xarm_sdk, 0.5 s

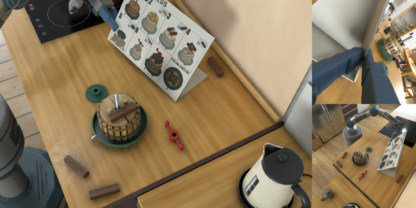R 666 214 106, 36 -88 -31, -73 -47 50, 3. Base. Camera 549 -942 1166, 14 56 -81, 97 -24 1
arm.set_servo_cartesian([666.0, 213.6, 105.5, 122.0, -54.1, -4.8])
arm.set_gripper_position(25)
base.move(0.0, 0.0, 0.0)

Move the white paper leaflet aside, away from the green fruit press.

arm.set_servo_cartesian([603.9, 211.0, 107.1, 121.9, -53.8, 13.7])
arm.set_gripper_position(0)
